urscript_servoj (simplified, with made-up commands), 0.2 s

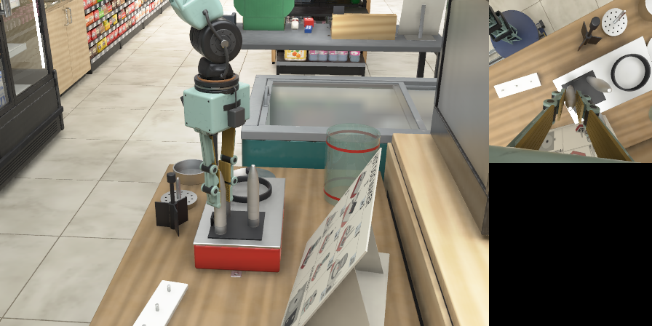R joints 64 36 115 0 29 61, 329 -614 171, 0 0 -100, 82 -57 0, 26. Torso joints 151. Camera -834 -767 774, 91 8 -41, 8 -100 -1
servoj([1.1177, 0.6255, 2.0126, -0.0030, 0.5042, 1.0628])
rq_move(217)
set_torso([0.151])

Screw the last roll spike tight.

servoj([1.1174, 0.6257, 2.0119, -0.0042, 0.5056, 1.0698])
rq_move(202)
